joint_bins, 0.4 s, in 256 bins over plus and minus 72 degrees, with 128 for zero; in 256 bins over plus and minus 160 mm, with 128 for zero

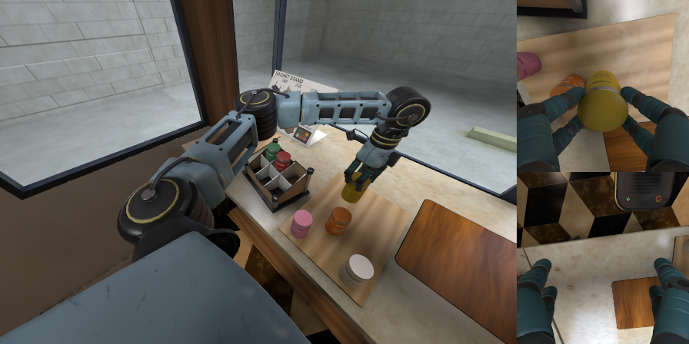R joints 10 122 16 116 -49 97 121, 343 -329 334, 0 0 -100, 0 100 0, 112, tips 19 -66 131, 19 66 131, -19 66 131, -19 -66 131. L joints 96 36 -89 81 -86 95 43, 544 177 182, 1 0 -100, 100 -4 1, 38, tips 19 27 130, 19 -27 130, -19 -28 131, -19 28 130. Torso joints 618. Base. Head 55 45. Camera 100 66 561, 40 58 -71, 82 -57 0

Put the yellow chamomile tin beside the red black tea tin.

128 128 128 128 128 128 128 255 128 128 128 128 128 128 128 128 128 128 128 128 137 159 130 144 132 138 113 53 128 128 128 128 128 128 128 128 128 128 128 128 127 128 128 128 128 128
